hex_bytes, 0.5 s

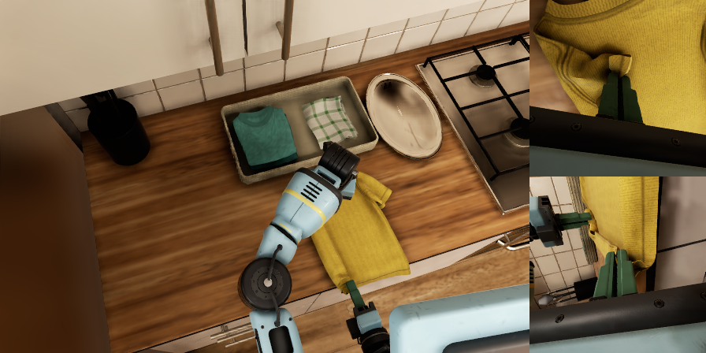R 215 1012 176, -24 34 91, 24 93 -29, 2. L 164 1009 403, -1 100 -1, 98 1 -18, 3. Base. Camera 1944, 0 91 42, 100 -1 0

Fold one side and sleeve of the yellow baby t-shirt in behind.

80481A8057F4806861FF480981682C802800811FA8800800800
